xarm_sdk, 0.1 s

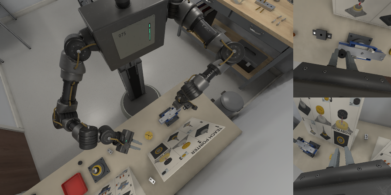R 538 -251 1048, 53 47 -71, 66 -75 0, 17. L 449 110 947, 0 0 -100, 9 -100 0, 23. Base. Camera 617 -207 1837, -36 17 -92, 52 86 -4
right.set_servo_cartesian([538.4, -251.4, 1047.9, -179.8, -44.8, 41.3])
right.set_gripper_position(129)
left.set_servo_cartesian([448.9, 109.7, 947.0, 179.8, -0.2, 5.0])
left.set_gripper_position(179)
base.move(0.0, 0.0, 0.0)

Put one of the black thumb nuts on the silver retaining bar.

right.set_servo_cartesian([538.3, -251.5, 1047.9, -179.8, -44.8, 41.4])
left.set_servo_cartesian([449.7, 110.4, 941.9, 179.8, -0.2, 5.0])
left.set_gripper_position(3)
base.move(-0.1, 0.0, 0.0)
